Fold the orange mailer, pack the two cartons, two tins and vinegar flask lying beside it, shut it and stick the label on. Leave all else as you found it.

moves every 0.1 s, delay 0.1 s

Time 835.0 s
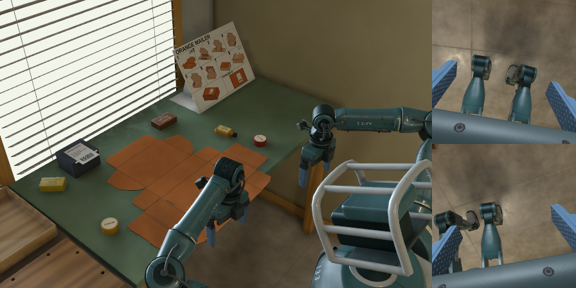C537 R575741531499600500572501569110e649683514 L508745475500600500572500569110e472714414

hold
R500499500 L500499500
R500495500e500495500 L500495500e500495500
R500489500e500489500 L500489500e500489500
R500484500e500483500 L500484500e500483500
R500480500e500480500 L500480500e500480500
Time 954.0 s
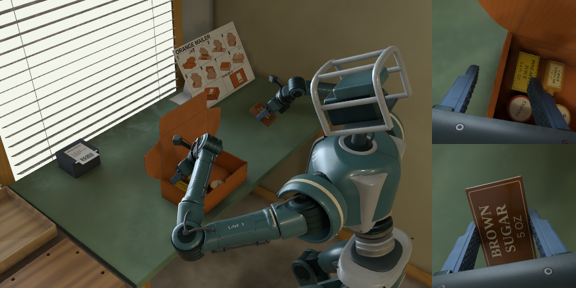C537 R548763654451579537561500580058e648733633 L471755549455582535561500579060e482734459

B498506491
hold
hold
hold
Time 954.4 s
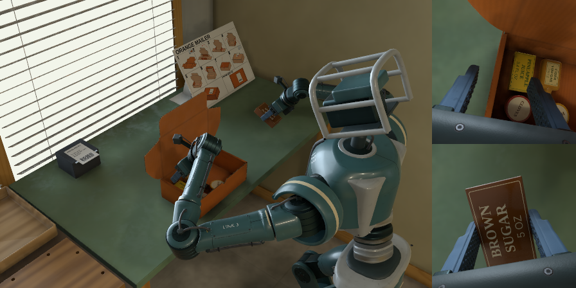C537 R551763653452579539563500578058e651733628 L471755550456582537564500577060e479734460

hold
hold
R500497500 L500498500
R500493500e500493500 L500493500e500493500
R500487500e500486500 L500487500e500486500
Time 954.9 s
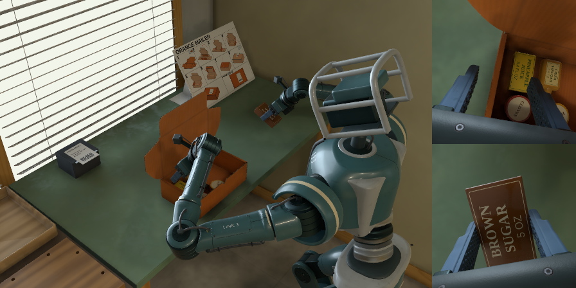C537 R551763653452579539563500578058e651733629 L471755550456582537564500577060e479734460

R500481500e500481500 L500481500e500481500
R501476500e500479500 L500477500e500479501
R500472500e499477500 L500473500e500476501
R500473499e499476500 L500474500e500476501
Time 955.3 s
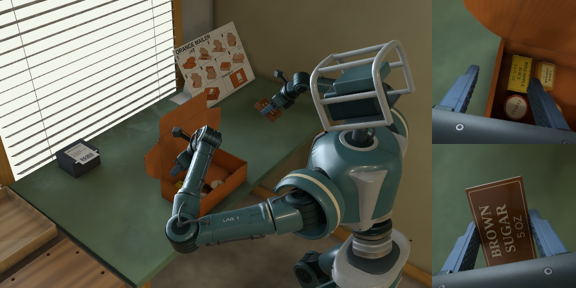C537 R551755653452579539563500578058e651726629 L471747550456582537564500577060e479727460

R500476500e500476500 L500476500e500477500
R500477500e500477500 L500477500e500477500
R500477500e500477500 L500477500e500477500
R500478499e500477500 L500478500e500477499
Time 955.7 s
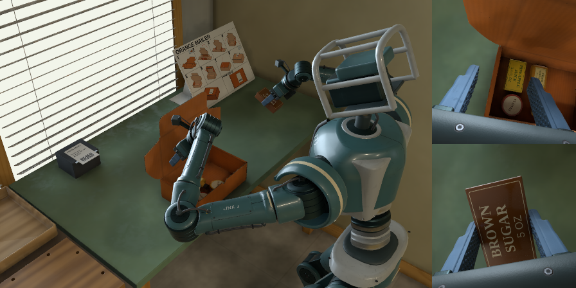C537 R551746653452579539563500578058e651716629 L471738550456582537564500577060e479717461

R500476500e500476500 L500477500e500477500
R501477500e500477500 L500477499e500477500
R501478500e500479500 L500479500e500479500
R500480500e500480500 L500480500e500479500
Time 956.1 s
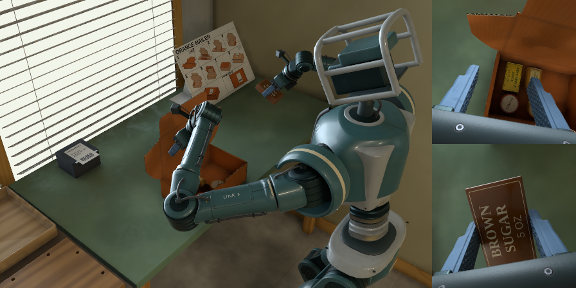C537 R551735653452579539563500578058e651706629 L471727550456582537564500577060e479707461

R500480500e500479500 L500480500e500480500
R500479500e500479500 L500479500e500480500
R500479500e500479500 L500480500e500480500
R500481500e500480500 L500481500e500480499
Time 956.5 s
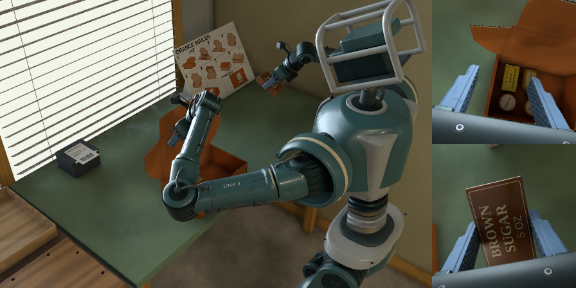C537 R551726653452579539563500578058e651698629 L471718550456582537564500577060e479698461

R500485500e501481499 L500486500e501482498
R500491500e501487499 L500491500e500488497
hold
hold
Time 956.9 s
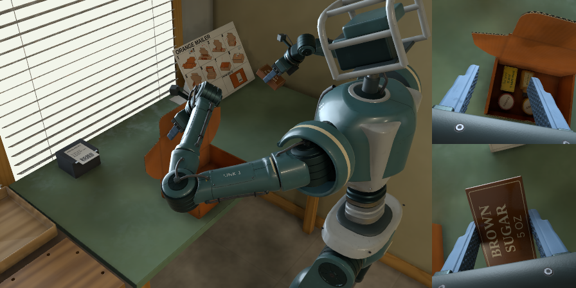C537 R551720653452579539563500578058e651690629 L471712550456582537564500577060e479691460

hold
hold
hold
R495507478498500498500
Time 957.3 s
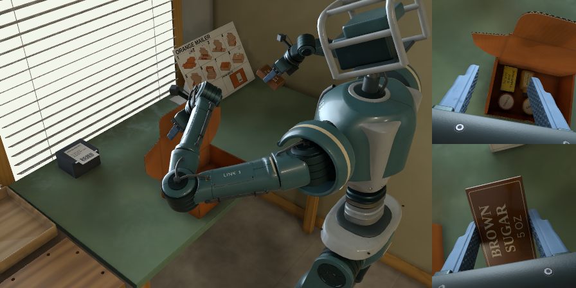C537 R551720653452579539563500578058e651690629 L471712550456582537564500577060e479691460

R489516457496500496500
R486521446496500494500
R486521446496500494500
R485521447495500494500
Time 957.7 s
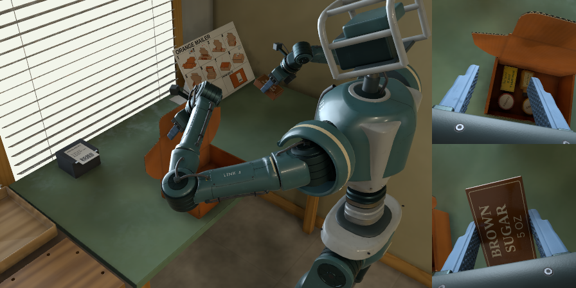C537 R548726639456583536563500578058e644695629 L471712550456582537564500577060e479691460

R482522449495500494500
R476523454495500494500e452519495
R469525459495500494500e450518492
R463526466495500494500e449517488
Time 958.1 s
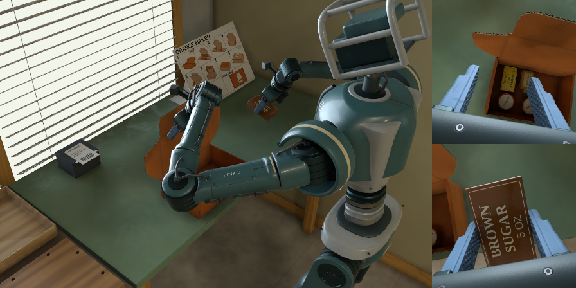C537 R541734620463588531563499577058e627703629 L471712550456582536564500577060e479691460

R460527471495500495500e450515484
R457527475495500495500
R456526477495499495500
R455526477495499495500
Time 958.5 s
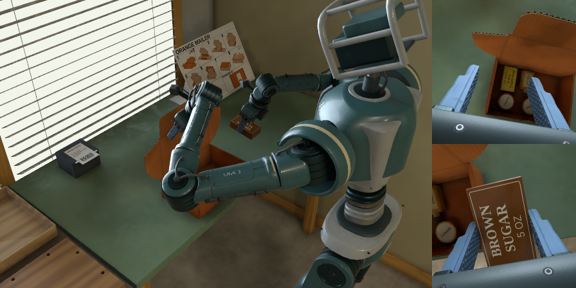C537 R525746606471593524564500577058e605710622 L471712550456582536564500577060e479691460

R455527477496500495500
R455526478496500495500
R458524479496500496500
R474515487497500498500
